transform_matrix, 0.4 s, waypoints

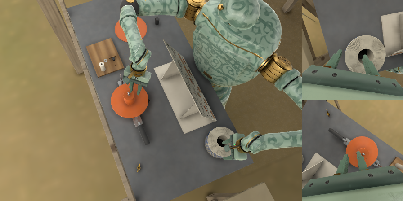R 561 -156 222, 33 14 -93, 42 -91 1, 25. L 437 329 101, 19 -20 -96, -74 -67 0, 63. Base. Camera 847 200 1276, -27 -24 -93, -70 71 2
right matrix: 0.843 0.424 0.331 0.561 0.399 -0.905 0.144 -0.156 0.361 0.011 -0.932 0.222; gripper: 0.025
left matrix: 0.644 -0.742 0.186 0.437 -0.713 -0.670 -0.205 0.329 0.277 -0.001 -0.961 0.101; gripper: 0.063
base: 0.000 0.000 0.000

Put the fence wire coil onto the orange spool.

left matrix: 0.646 -0.741 0.183 0.437 -0.713 -0.671 -0.204 0.330 0.274 0.001 -0.962 0.073
